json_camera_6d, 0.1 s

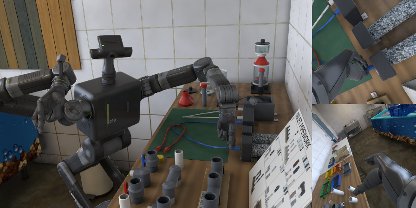R -305 46 977, 57 66 -49, -81 32 -49, 96, tips 15 -12 123, 21 106 124, 4 106 125, -13 107 122, -28 104 102. L 306 173 1270, -6 97 -23, -23 -23 -94, 4, tips 15 -35 124, 23 -56 125, 7 -52 126, -10 -40 63, -21 -40 56. Base. Camera 669, -7 -93 -35
{"right": {"position": [-0.305, 0.046, 0.977], "rotation": [0.169, -0.675, -0.718, -0.807, 0.323, -0.494], "gripper": 0.096, "thumb": [0.015, -0.012, 0.123], "index": [0.021, 0.106, 0.124], "middle": [0.004, 0.106, 0.125], "ring": [-0.013, 0.107, 0.122], "little": [-0.028, 0.104, 0.102]}, "left": {"position": [0.306, 0.173, 1.270], "rotation": [0.971, 0.000, -0.239, -0.232, -0.232, -0.945], "gripper": 0.004, "thumb": [0.015, -0.035, 0.124], "index": [0.023, -0.056, 0.125], "middle": [0.007, -0.052, 0.126], "ring": [-0.010, -0.040, 0.063], "little": [-0.021, -0.040, 0.056]}, "base": [0.000, 0.000, 0.000]}

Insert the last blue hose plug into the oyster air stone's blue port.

{"right": {"position": [-0.305, 0.046, 0.977], "rotation": [0.170, -0.676, -0.717, -0.807, 0.322, -0.495], "gripper": 0.096, "thumb": [0.015, -0.012, 0.123], "index": [0.021, 0.106, 0.124], "middle": [0.004, 0.106, 0.125], "ring": [-0.013, 0.107, 0.122], "little": [-0.028, 0.104, 0.102]}, "left": {"position": [0.307, 0.173, 1.270], "rotation": [0.972, 0.000, -0.237, -0.230, -0.232, -0.945], "gripper": 0.000, "thumb": [0.019, -0.066, 0.111], "index": [0.021, -0.043, 0.120], "middle": [0.005, -0.036, 0.117], "ring": [-0.010, -0.040, 0.060], "little": [-0.021, -0.040, 0.054]}, "base": [0.000, 0.000, 0.000]}
